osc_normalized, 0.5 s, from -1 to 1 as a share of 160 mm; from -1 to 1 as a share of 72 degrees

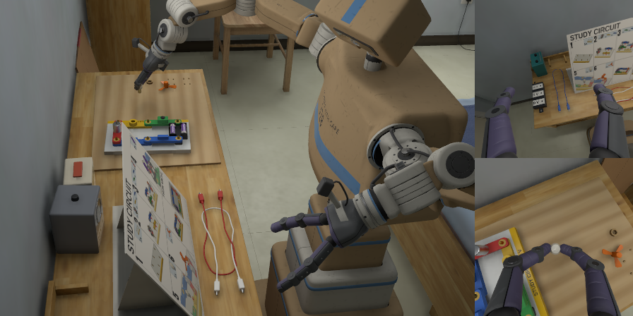R 552 -505 110, 44 -24 -87, -47 -89 1, 12, tips 0 -12 145, 0 16 145. L 324 443 327, 81 -4 -58, -14 -98 -13, 126, tips 0 75 146, 0 -74 147. Base. Camera 532 1069 1016, -15 -78 -60, -99 15 5

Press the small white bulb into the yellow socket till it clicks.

[0.121, 0.610, -0.106, -0.001, -0.001, 0.128, 1.00, 0.000, 0.000, 0.000, 0.000, 0.000, 0.000, 0.000, 0.004, -0.002, 0.000, 0.000, 0.000, -1.00, 0.000, 0.000, 0.000, 0.000, 0.000, 0.000, 0.000, 0.000, 0.000]
